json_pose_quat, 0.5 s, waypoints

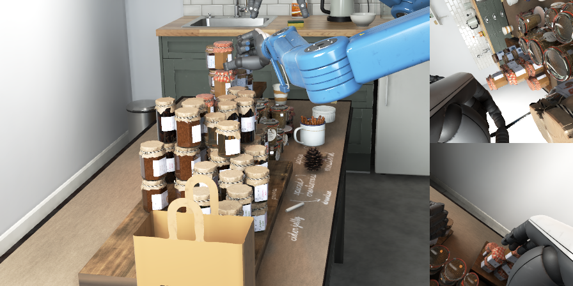R 718 -419 465, 0 0 -100, 100 0 0, 136, tips 21 -15 175, 30 148 177, 6 149 178, -18 150 173, -40 147 146. L 849 -212 333, 94 -16 -29, 17 99 1, 0, tips 25 -54 154, 27 -75 157, 10 -62 94, -14 -59 84, -30 -57 76. Camera 423 1662 728, 23 -92 -31, -97 -23 -4
{"right": {"position": [0.718, -0.419, 0.465], "rotation": [0.001, -0.707, -0.707, 0.001], "gripper": 0.136, "thumb": [0.021, -0.015, 0.175], "index": [0.030, 0.148, 0.177], "middle": [0.006, 0.149, 0.178], "ring": [-0.018, 0.150, 0.173], "little": [-0.040, 0.147, 0.146]}, "left": {"position": [0.849, -0.212, 0.333], "rotation": [0.596, 0.072, 0.799, -0.047], "gripper": 0.000, "thumb": [0.025, -0.054, 0.154], "index": [0.027, -0.075, 0.157], "middle": [0.010, -0.062, 0.094], "ring": [-0.014, -0.059, 0.084], "little": [-0.030, -0.057, 0.076]}}

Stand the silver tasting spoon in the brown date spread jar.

{"left": {"position": [0.850, -0.212, 0.311], "rotation": [0.595, 0.073, 0.799, -0.045], "thumb": [0.025, -0.057, 0.153], "index": [0.027, -0.071, 0.154], "ring": [-0.015, -0.060, 0.084]}}
